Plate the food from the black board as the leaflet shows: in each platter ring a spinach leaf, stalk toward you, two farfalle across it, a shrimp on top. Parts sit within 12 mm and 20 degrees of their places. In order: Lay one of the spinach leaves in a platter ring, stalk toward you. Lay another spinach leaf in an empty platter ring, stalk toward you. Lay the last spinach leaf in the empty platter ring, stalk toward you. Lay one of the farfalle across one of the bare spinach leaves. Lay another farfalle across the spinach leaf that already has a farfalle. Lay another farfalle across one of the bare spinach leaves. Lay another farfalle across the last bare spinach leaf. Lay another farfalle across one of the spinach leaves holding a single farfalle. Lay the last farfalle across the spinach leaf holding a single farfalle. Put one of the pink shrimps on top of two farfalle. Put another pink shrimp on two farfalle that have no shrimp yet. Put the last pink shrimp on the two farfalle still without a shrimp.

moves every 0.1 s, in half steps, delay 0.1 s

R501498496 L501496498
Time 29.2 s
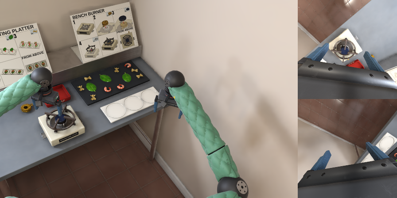C546 R548774490500600500404500527110e604763386 L406784492500600500404500527110e310780427

R499498490
R497498480e503494497
R491496459e520476482
R484494434e533464468
R478494413e543446455
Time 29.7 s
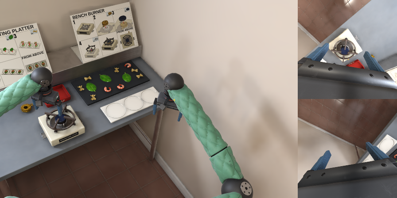C546 R546774482501600500404501527110e610759380 L406784493500600500404500527110e311779427

R474496399e549432445 L501496496
R472496394e544426442
R470496392e536444449
R472496400e526476460
R475498411
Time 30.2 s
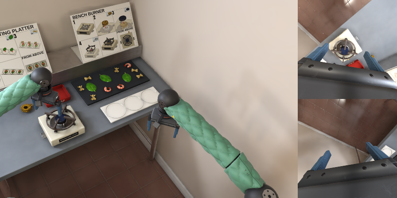C546 R538773456501600501404501527110e622743365 L406784492500600500404500527110e310780427

R480498427
R484496442
R490496455
R494498471
R498498484
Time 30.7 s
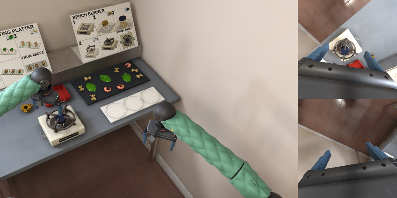C546 R535774443500600500404500527110e626744359 L406784492500600500404500527110e311780428

R498498492
hold
hold
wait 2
R503496495
R502494493
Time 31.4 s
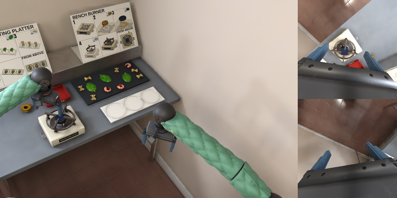C546 R534774442500600500404500527110e626744359 L406784492500600500404500527110e311780428

hold
hold
hold
R501494498e496498507 L501492498e510498506
R501484498e496488507 L501482498e510488506
R501470496e496474507 L501468496e510474506
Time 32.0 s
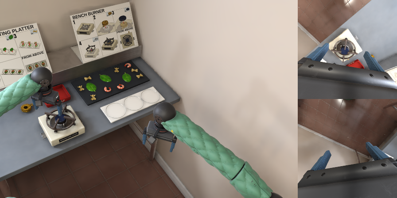C546 R535772442500600500404500527110e626742358 L406783493500600500404500527110e311778427

R501456496e496464507 L501456496e510464507
R501444496e494458510 L501444496e513460511
R501448498e494462510 L501446498e513462511
R501456498e494468510 L501454498e513466509
R501460498e496468509 L501460498e512468507
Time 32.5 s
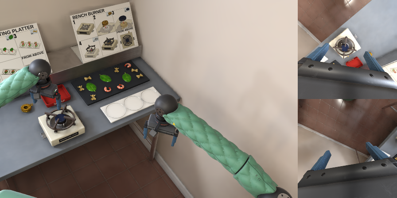C546 R534760442500600500404500527110e626731358 L406770492500600500404500527110e311768428

R501458498e496464507 L501458498e512464507
R501456498e496462507 L501456498e510462507
R501460496e496468507 L501460496e510466507
R501464496e496472507 L501462496e512470507
R501460498e496468509 L501458496e512466507
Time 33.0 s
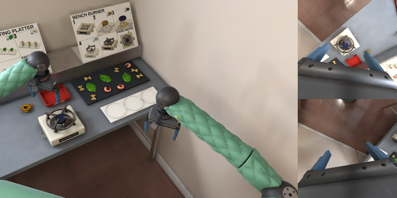C546 R534750442500600500404500527110e626721358 L406761492500600500404500527110e311757428

R501458498e496466509 L501456498e512464507
R501464498e496466507 L501464498e510464506
R501478498e496478507 L501478498e510476506
hold
hold
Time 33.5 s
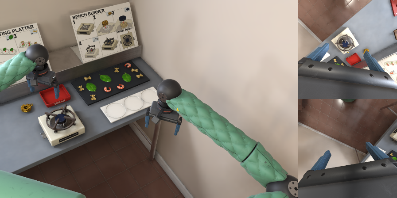C546 R535743442500600500404500527110e626713358 L406754492500600500404500527110e310749427

hold
hold
hold
hold
B502501499
B504502498
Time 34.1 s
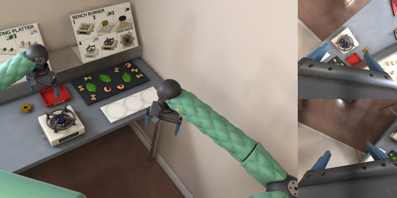C546 R535743442500600500404500527110e626713358 L406754492500600500404500527110e310750428

B507503497
L502498499 B509504496
B511505494
R501498496 B513506493
B516507492
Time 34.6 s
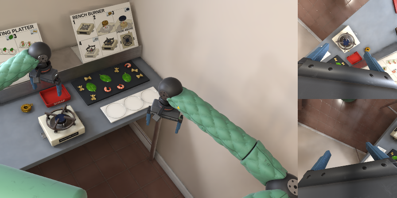C546 R536743445500600500404500529110e626713360 L408754497500600500404500528110e312750433

B518508492
B520509491
B521510489
B523511488
B525511488
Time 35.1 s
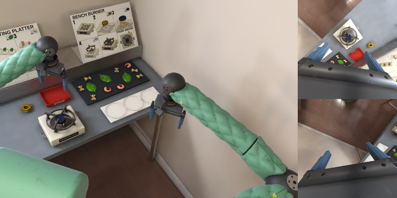C546 R540743453500600500405500532110e627713366 L414754510500600500405500532110e316750452

B526511487
B528512487
B529513486
B530514485
B531514485
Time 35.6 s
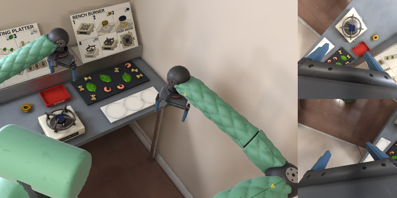C546 R546743464500600500407500537110e629713372 L423754527500600500407500537110e322750475

B532514485
B532515484
B533515483
B534515483
B534515484
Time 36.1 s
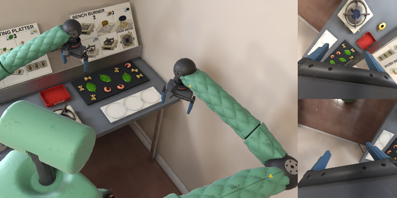C546 R553743476500600500409500542110e631713380 L435754547500600500409500542110e331750500

B534515484
L500496496 B534515483
B533515484
B532514484
B532514484
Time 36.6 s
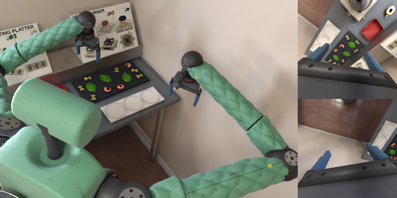C546 R562743489500600500412500548110e634713388 L448754566500600500412500547110e341750526

B531514485
B531514485
B530513485
B528513486
B526512487
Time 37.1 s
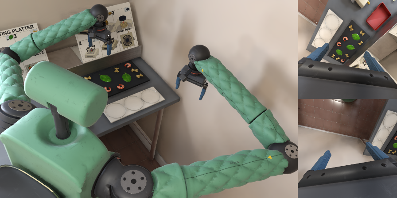C546 R571743500500600500415500552110e636713395 L461754583500600500415500552110e352750548

B526512487
B524510489
B522510489
B520509490
B519509491
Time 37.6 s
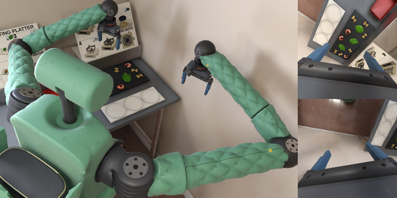C546 R578743508500600500417500556110e639713400 L472754596500600500417500556110e361750566

B517507492
B514506493
B512506494
B509505495
B507503496
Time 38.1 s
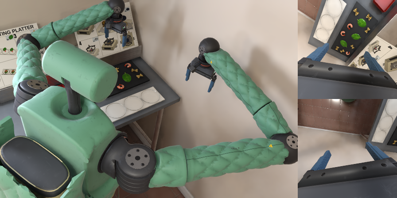C546 R582743513500600500419500558110e640713403 L479754604500600500419500558110e367750576

B505502498
B504502499
hold
hold
hold
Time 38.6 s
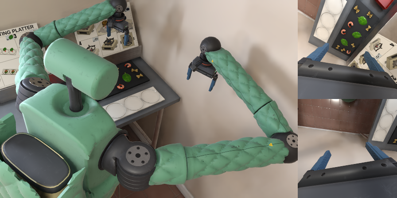C546 R583743514500600500419500559110e641713404 L480754606500600500419500559110e368750578

hold
E507505
E530522
E560545
E585563
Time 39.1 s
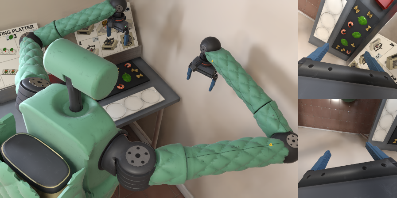C546 R583743514500600500419500559110e641713404 L480754606500600500419500559110e368750578

E592568
E575556
hold
hold
hold
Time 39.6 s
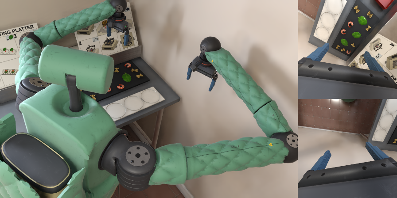C546 R583743514500600500419500559110e641713404 L480754606500600500419500559110e368750578

hold
hold
hold
hold
L505504507502494500466e509492505
L510516523504486497500e501476506
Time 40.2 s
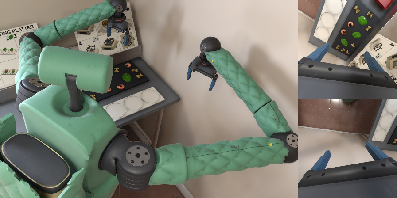C546 R583743514500600500419500559110e641713404 L480754606500600500419500558110e368750578

L518536544507472495500e501464508
L523558561511460494500e503468508
L524584571515452493500e513492506
L524604569517450495500e523526502
L523618561517450495500e528548499
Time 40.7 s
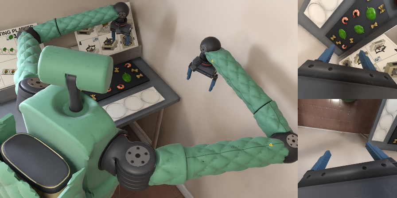C546 R583743514500600500419500559110e641713404 L486773623502599511403499525076e367744578

L517622550515452495500e534554498
L513626538516456497500e534558496
L509628531514460500500e538558496
L508612523512468500500e536552496
L507598515510474500500e537556494
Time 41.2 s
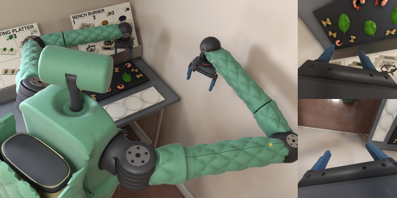C546 R583743514500600500419500559110e641713404 L489806634497597523401500487076e372757577

L504578510508478501500e535556492
L501560506506484501500
L500540502504490501500
L500522500504494501500
L500510498502496500500
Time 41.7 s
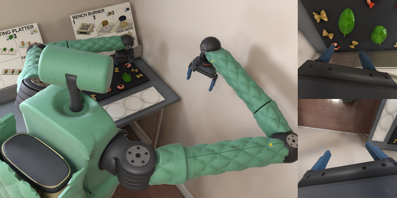C546 R583743514500600500419500559110e641713404 L489821636492596527403500474076e375765575

hold
hold
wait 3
L501492496
hold
hold
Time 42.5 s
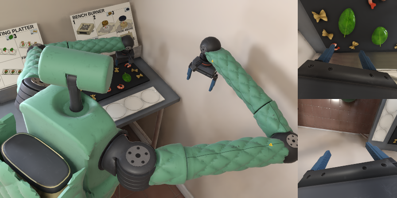C546 R583743514500600500419500559110e641713404 L490821636493596527404500473076e375765575

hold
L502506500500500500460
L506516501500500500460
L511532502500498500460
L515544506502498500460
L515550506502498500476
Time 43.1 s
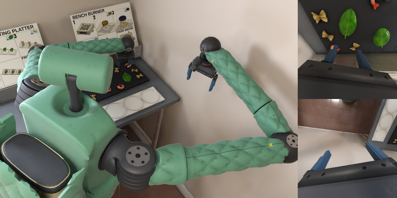C546 R583743514500600500419500559110e641713404 L491826637493596526404500473037e378769575

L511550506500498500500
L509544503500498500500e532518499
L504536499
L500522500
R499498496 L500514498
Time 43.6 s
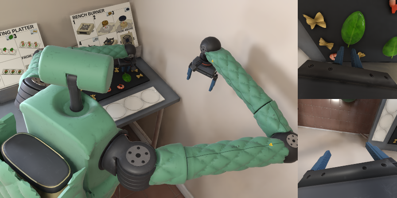C546 R583743514500600500419500559110e641713404 L494838639492596526404500471022e382772574

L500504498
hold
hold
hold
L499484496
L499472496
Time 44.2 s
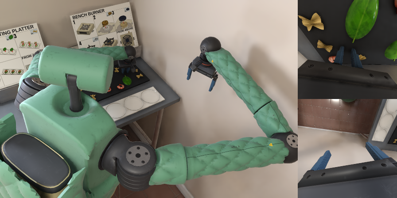C546 R583743514500600500419500559110e641713404 L494840639492596526404500471022e381773574

L501460492
L500458486
L500466478500498500500
L501476469
L501488471500498500500
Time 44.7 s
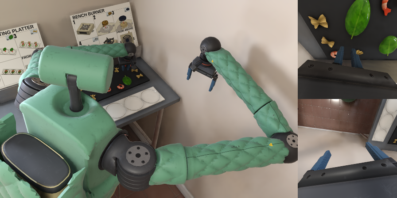C546 R583743514500600500419500559110e641713404 L494832635492596526404500470022e380771574

L500494478
L501498484500498500500
L500496490
L501496494
hold
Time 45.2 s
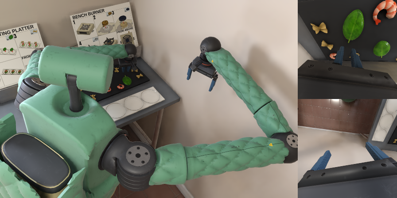C546 R583743514500600500419500559110e641713404 L494831631492596526405500469022e379771574

hold
hold
L500514498
L500532498e518512499
L500538498
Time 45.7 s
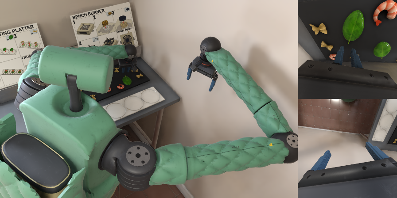C546 R583743514500600500419500559110e641713404 L494835631492596526405500469022e379772573

L498530498
L497520496
L498510498
hold
hold
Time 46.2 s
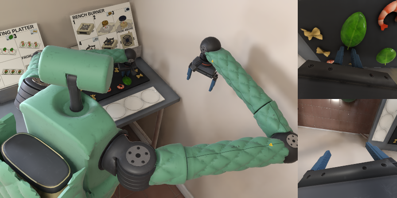C546 R583743514500600500419500559110e641713404 L494840631492596526405500469022e380774573

hold
L500496498500500500478
hold
hold
hold
hold
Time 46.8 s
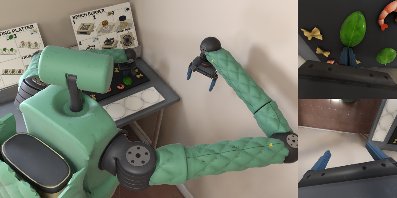C546 R583743514500600500419500559110e641713404 L494840631492596526405500469002e380774573

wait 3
L500482498
L499468494500502500500
L499456482500514500500
L500452465500532502500
L501462437500558500500
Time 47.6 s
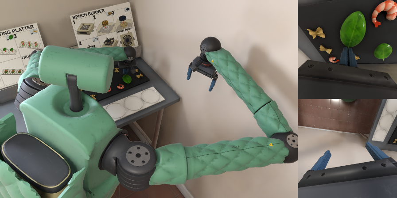C546 R583743514500600500419500559110e641713404 L494832628494596527402500480002e376771573

L501474413500582500500e453476496
L498488397500598500500e446474493
L499494389498604500500e450478492
L500498384498606500500e456484491
L500498384498606500500e464486492
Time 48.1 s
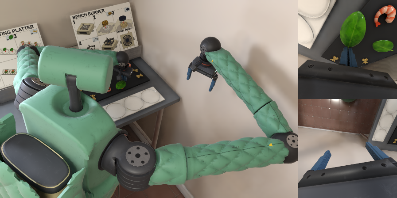C546 R583743514500600500419500559110e641713404 L494829602516596523421499561002e361764571

L498498385498606500500e472486493
L498500383498604500500e481490495
L496500383498604500500e492490499
L496498381498606500500e500496502
L494496381498606500500e509496507
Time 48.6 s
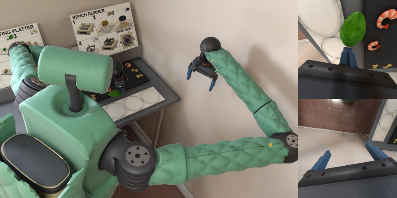C546 R583743514500600500419500559110e641713404 L494830572527596500504499600002e353760569

L492498386498602500500e520502509
L493506398498592500500e526506510
L493512412500580500500
L494518428500564500500
L494520444498550500500
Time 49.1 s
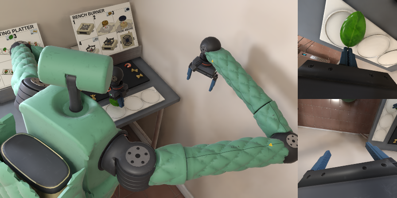C546 R583743514500600500419500559110e641713404 L492832548519596481572499569002e357760570

L497516462498534500500
L498508476500520500500
L498502486500510500500
hold
hold
